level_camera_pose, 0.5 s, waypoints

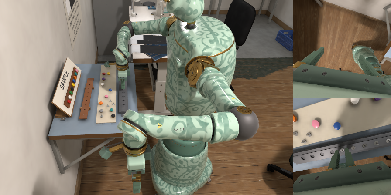R -108 817 1084, 1 100 0, -9 0 100, 18. L -15 656 421, 0 100 0, -12 0 99, 110. Base. Camera 1712, 2 64 77, 100 -3 0
R473704521501600500491500600018 L496664355500600500488500599110 B500500500

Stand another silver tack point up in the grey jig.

R460703501501600500491500600018
